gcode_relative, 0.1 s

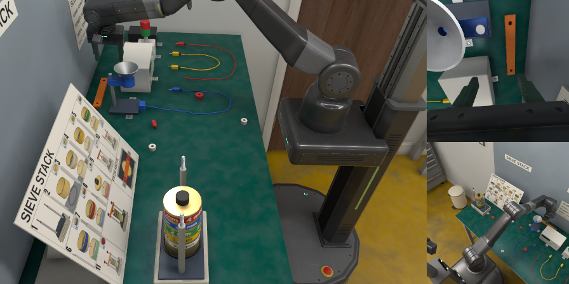R 765 -208 952, 6 -19 -98, 100 2 6, 68. Base. Camera 485 902 1602, -7 -73 -68, -100 3 6

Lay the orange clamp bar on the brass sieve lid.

G91 G1 X7.1 Y0.7 Z-4.8
